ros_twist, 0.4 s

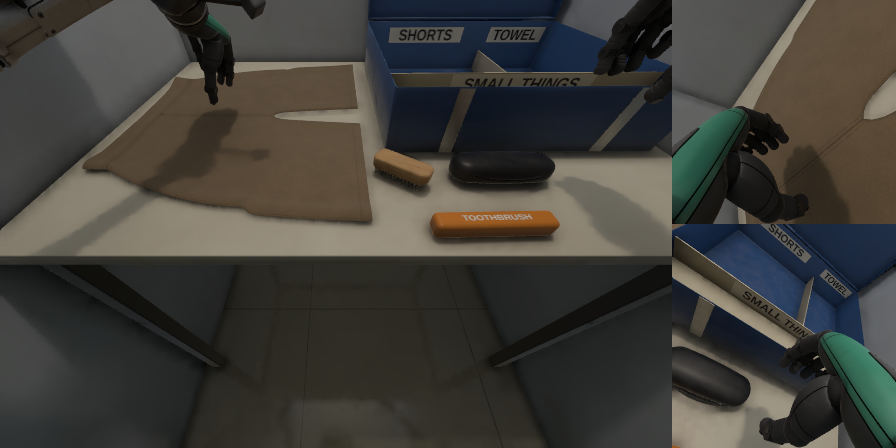R 601 -334 163, 1 0 -100, 100 -7 1, 62, tips 15 8 124, 21 85 126, 4 86 125, -12 86 122, -28 88 109. L 814 229 70, 5 24 -97, -100 3 -4, 62, tips 15 -8 124, 21 -86 126, 4 -86 125, -12 -86 122, -28 -88 109. Base. Head 0 22. Camera 290 0 265, 65 0 -76, 0 -100 0

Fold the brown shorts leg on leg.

right_twist: {linear: {x: 0.101, y: 0.102, z: -0.001}, angular: {x: 0.00, y: 0.01, z: 0.02}}
right_gripper: {position: 0.063}
right_thumb: {thumb_x: 0.000, thumb_y: 0.000, thumb_z: 0.000}
right_index: {index_x: 0.000, index_y: 0.000, index_z: 0.000}
right_middle: {middle_x: 0.000, middle_y: 0.000, middle_z: 0.000}
right_ring: {ring_x: 0.000, ring_y: 0.000, ring_z: 0.000}
right_little: {little_x: 0.000, little_y: 0.000, little_z: 0.000}
left_twist: {linear: {x: 0.000, y: 0.000, z: 0.000}, angular: {x: 0.00, y: 0.00, z: 0.00}}
left_gripper: {position: 0.063}
left_thumb: {thumb_x: 0.000, thumb_y: 0.000, thumb_z: 0.000}
left_index: {index_x: 0.000, index_y: 0.000, index_z: 0.000}
left_middle: {middle_x: 0.000, middle_y: 0.000, middle_z: 0.000}
left_ring: {ring_x: 0.000, ring_y: 0.000, ring_z: 0.000}
left_little: {little_x: 0.000, little_y: 0.000, little_z: 0.000}
cmd_vel: {linear: {x: 0.000, y: 0.000}, angular: {z: 0.000}}
head: {pan: 0.00, tilt: 0.00}
